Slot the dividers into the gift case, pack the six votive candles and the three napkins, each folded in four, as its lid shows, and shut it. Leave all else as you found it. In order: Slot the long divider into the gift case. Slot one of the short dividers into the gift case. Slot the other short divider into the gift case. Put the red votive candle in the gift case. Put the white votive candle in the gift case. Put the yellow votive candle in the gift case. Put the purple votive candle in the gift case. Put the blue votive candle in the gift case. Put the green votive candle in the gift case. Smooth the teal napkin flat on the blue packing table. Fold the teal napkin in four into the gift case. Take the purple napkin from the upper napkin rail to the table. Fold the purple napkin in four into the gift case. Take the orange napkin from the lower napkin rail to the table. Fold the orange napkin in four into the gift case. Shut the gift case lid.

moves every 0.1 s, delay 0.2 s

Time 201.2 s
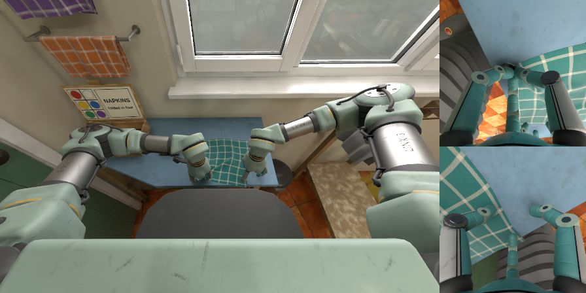C555 R530646318500600500535500406059t500462647i532519647m468519646e591552315 L477646313500600500474500596001t500511644i507498644m493497644e407580310 E500554

Rt500506499i492495498m508495498
Rt500492503i510506504m490506504
R499498499
hold
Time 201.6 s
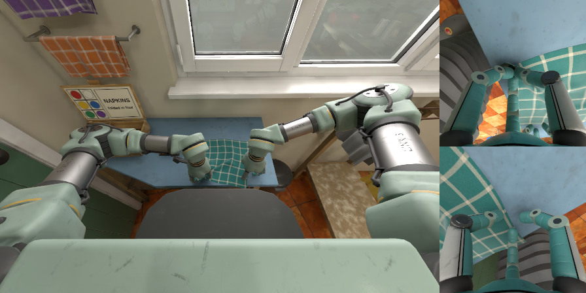C555 R530646318500600500535500406028t500474644i518510643m482510642e591552315 L477646313500600500474500596001t500511644i507498644m493497644e407580310 E500554

Rt500495501m495503501
hold
R499500499i502501500m497502501
hold
R499500499m497502501
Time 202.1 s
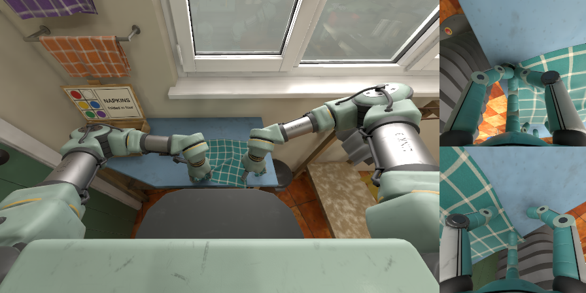C555 R529646318500600500535500406052t500465646i530517646m471517646e590552315 L477646313500600500474500596001t500511644i507498644m493497644e407580310 E500554

Rt500499501
Ri501500501
Rt500500501
Rm497502501
Ri500499500
Rt500499500m497501501
R500500498
R500500497 L500499498
R499500495i499500500 L500499496
R499500494 L500499495
R499500493 L500500495
R499500493m498502501 L500500495m515508490
